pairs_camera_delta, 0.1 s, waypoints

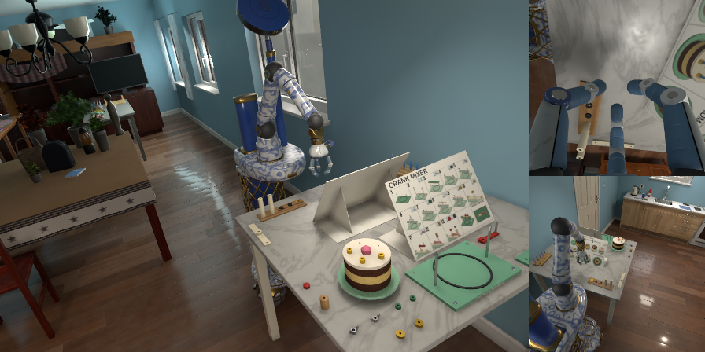R 269 -18 1663, 16 90 40, 10 39 -91, 32, tips 0 -24 147, 21 12 146, -21 12 147. Base. Camera 876, -16 -90 -41

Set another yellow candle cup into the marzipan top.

position x=+87 y=-21 z=+51 rotation rx=+0.5 ry=+0.2 rz=-0.5 grip=-1 index index_x=-1 index_y=-1 index_z=+0 middle middle_x=+1 middle_y=-1 middle_z=-1 | base forward=+0 left=+0 turn_left=+0.0
